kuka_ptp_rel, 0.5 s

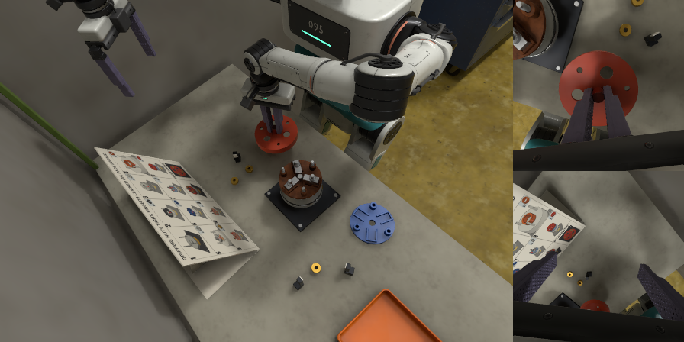R joints 127 22 -105 50 -63 111 -97, 541 -226 362, 0 0 -100, -82 -58 0, 128. L joints 118 15 -106 113 -67 74 118, 334 14 132, 0 1 -100, 45 -89 -1, 17. Torso joints 368. Base. Camera 654 481 866, -22 -47 -86, -74 65 -16

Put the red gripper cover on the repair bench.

R: PTP_REL {A1 0.02, A2 0.08, A3 0.00, A4 0.10, A5 0.01, A6 -0.02, A7 0.03}
L: PTP_REL {A1 -7.48, A2 -5.80, A3 -7.25, A4 -0.26, A5 -10.46, A6 -8.12, A7 5.53}
L: GRIP(0.2)
